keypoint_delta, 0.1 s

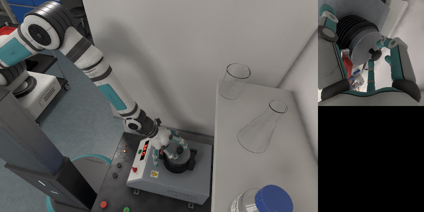R 94 777 404, 69 71 -15, 43 -57 -70, 108, tips 0 -108 137, 34 -11 147, 29 40 147, -16 24 146, -111 -36 130. Camera 1856, 2 76 65, 100 -2 0

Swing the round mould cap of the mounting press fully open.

R507506499498503502501497496t500500500i500500500m500500500r500500500l500500500
